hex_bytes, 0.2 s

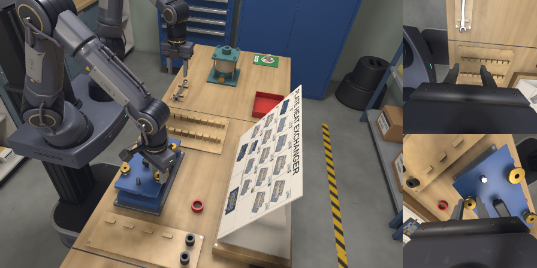R -100 651 526, 0 100 0, -73 0 69, 29. L -69 553 954, 0 100 0, 97 0 -24, 50. Base. Camera 756, 3 67 74, 100 -4 0

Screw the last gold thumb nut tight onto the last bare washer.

8008008007FF7F9DADFFF8008008008008008008BF800800800
